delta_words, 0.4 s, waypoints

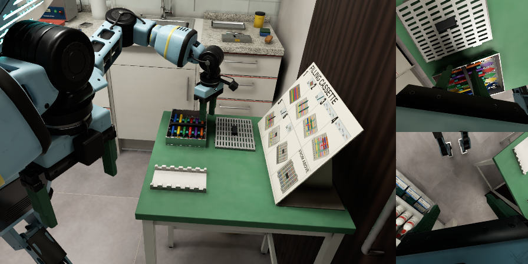R -158 335 327, 0 100 0, 48 0 88, 110. L 60 555 935, 0 100 0, -60 0 -80, 44. Base. Camera 629, 3 56 83, 100 -5 0

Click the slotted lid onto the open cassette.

R right 0 L right 61 down 4 near 1 cw 33 B500500500
